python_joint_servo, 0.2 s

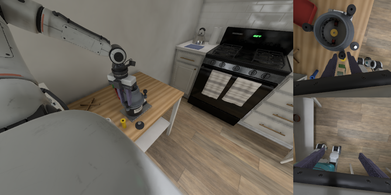R joints 139 52 -103 122 -51 97 -111, 312 -202 355, 0 0 -100, 0 -100 0, 128. L joints -4 126 -14 122 115 -58 42, 328 419 178, 0 0 -100, 34 -94 0, 37. Torso joints 369. Base. Head 45 42. Camera 129 59 564, 53 52 -67, 71 -71 0
right.servo_j([2.422, 0.905, -1.800, 2.122, -0.898, 1.690, -1.944])
right.gripper.move(0.128)
left.servo_j([-0.061, 2.194, -0.252, 2.131, 2.001, -1.010, 0.725])
left.gripper.move(0.037)
torso.move(0.369)
base.move(0.000, 0.000, 0.000)
head.move(0.783, 0.732)

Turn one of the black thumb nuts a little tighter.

left.servo_j([-0.076, 2.188, -0.254, 2.134, 1.984, -0.995, 0.734])
